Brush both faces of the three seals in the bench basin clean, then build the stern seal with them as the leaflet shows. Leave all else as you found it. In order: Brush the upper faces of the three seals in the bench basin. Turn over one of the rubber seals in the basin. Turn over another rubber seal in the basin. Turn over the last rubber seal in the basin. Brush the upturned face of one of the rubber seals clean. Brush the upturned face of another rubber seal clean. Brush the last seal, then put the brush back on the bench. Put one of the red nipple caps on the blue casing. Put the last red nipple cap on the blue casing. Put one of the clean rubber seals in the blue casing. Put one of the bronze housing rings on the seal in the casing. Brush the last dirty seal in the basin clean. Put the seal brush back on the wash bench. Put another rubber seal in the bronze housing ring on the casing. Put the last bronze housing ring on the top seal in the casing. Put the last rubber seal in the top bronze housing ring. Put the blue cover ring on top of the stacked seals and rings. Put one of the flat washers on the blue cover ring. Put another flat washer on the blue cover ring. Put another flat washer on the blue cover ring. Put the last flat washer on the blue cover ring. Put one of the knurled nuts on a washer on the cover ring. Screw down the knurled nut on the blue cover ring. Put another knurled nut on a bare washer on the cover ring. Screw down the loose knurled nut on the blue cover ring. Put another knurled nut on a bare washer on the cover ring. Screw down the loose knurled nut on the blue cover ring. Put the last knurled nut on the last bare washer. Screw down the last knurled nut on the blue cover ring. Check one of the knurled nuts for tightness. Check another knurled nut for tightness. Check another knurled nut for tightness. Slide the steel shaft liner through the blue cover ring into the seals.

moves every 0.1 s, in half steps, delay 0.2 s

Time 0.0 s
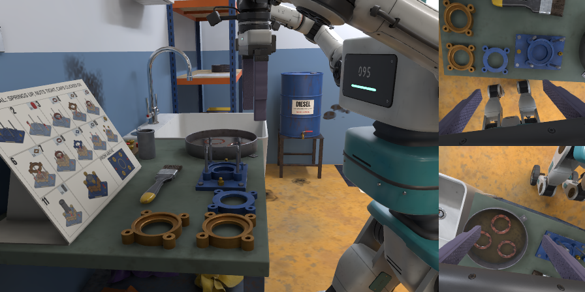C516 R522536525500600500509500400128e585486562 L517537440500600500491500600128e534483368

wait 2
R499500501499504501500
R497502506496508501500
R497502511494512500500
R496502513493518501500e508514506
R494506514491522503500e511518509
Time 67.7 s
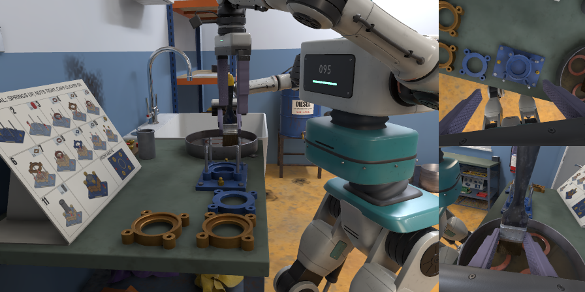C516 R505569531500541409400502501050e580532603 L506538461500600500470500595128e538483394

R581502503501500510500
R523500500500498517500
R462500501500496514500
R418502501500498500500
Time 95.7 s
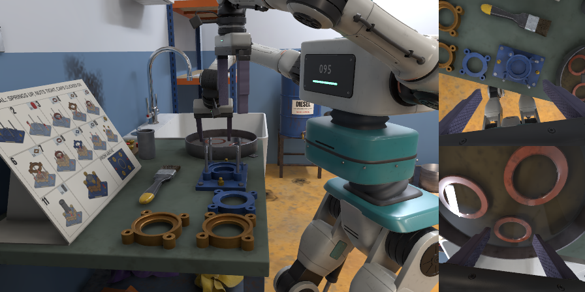C516 R493582552501585553400500502089e517500583 L506537461500600500470500595128e538482394

hold
hold
R500500500500500500480
R500500500
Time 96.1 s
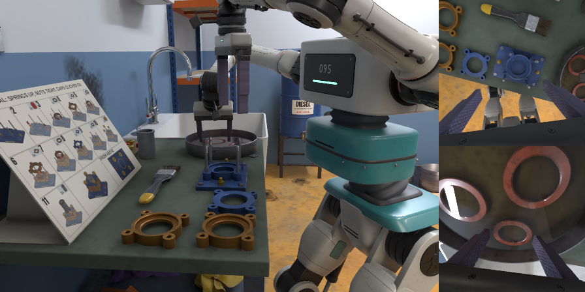C516 R493583552501585553400500502089e516502583 L506537461500600500470500595128e538482394

hold
hold
hold
hold
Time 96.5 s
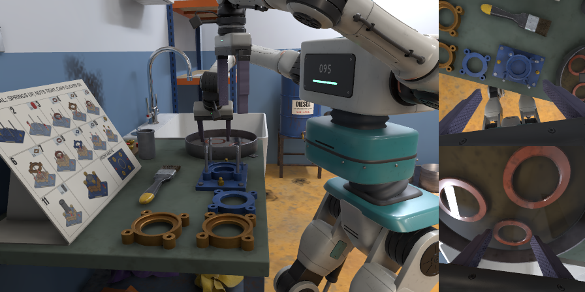C516 R493582552501585553400500502077e516502583 L506537461500600500470500595128e538482394

hold
hold
R500478494472498499500
R500458486441498499500
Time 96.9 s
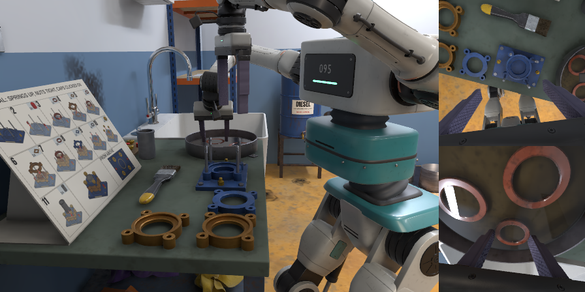C516 R493582552501585553400500502070e516502583 L506537461500600500470500595128e538482394

R503462483428498500500
R502476479426498502500
R500484475425496500500
R499486473426496499500
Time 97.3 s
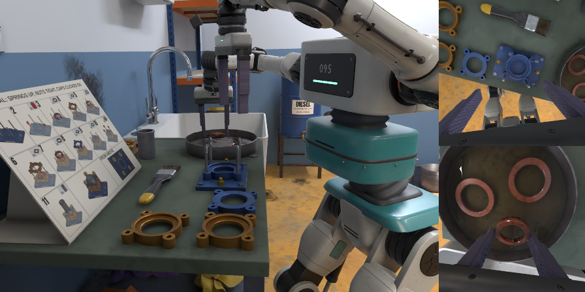C516 R493575549500599512400500500070e535513598 L506537461500600500470500595128e538482394

R499490473426496499500
R501492472425496497500
R501496472425496497500e550556494
R500500475428496497500e537554489
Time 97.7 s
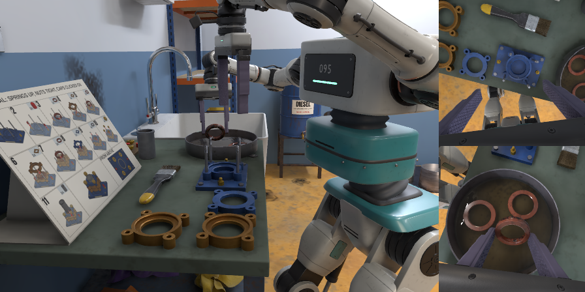C516 R493573543502590456400500497070e555532603 L506537461500600500470500595128e538482394

R500508480429496496500e524548488
R499514487435498496500e513540487
R499518501459500498500
R500520517487500501500
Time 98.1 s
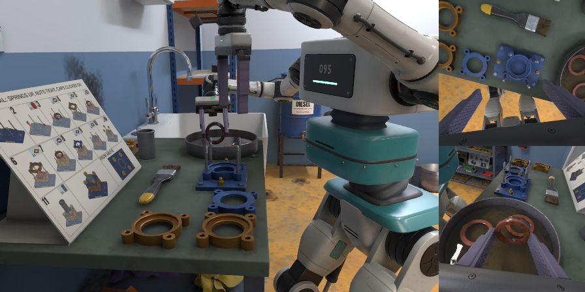C516 R493573538506552415400501494070e564544601 L506537461500600500470500595128e538482394

R499518531518500502500
R498516541544500502500
R499518540562498504500e494464511
R499520537571498504500e487466510
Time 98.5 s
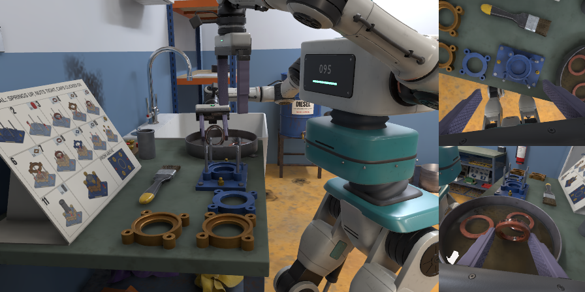C516 R493577543505551414400500494070e564546601 L506537461500600500470500595128e538482394

R499520528575500503500e479460510
R500518520576500504500e466454508
R497514514575500506500e449446505
R497512511569500505500e439444500
